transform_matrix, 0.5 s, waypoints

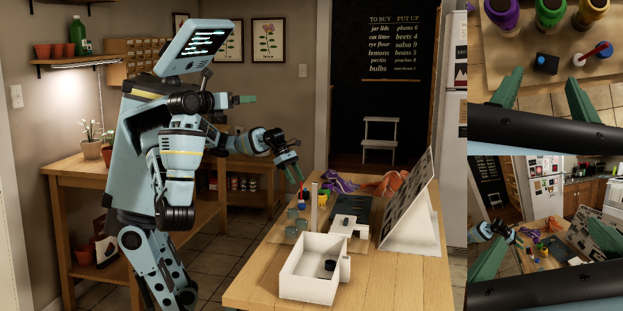R 294 -316 496, 72 69 -7, 69 -70 15, 110. L 533 181 87, 44 -35 -83, -61 -79 0, 58. Base. Camera 297 -1818 703, -1 97 -24, 100 1 -2
right matrix: -0.056 0.694 0.718 0.294 0.155 -0.704 0.693 -0.316 0.986 0.150 -0.068 0.496; gripper: 0.110
left matrix: 0.652 -0.615 0.444 0.533 -0.507 -0.789 -0.348 0.181 0.564 0.002 -0.826 0.087; gripper: 0.058
base: 0.000 0.000 0.000

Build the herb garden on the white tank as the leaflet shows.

left matrix: 0.639 -0.628 0.443 0.560 -0.518 -0.778 -0.356 0.156 0.568 -0.002 -0.823 0.036
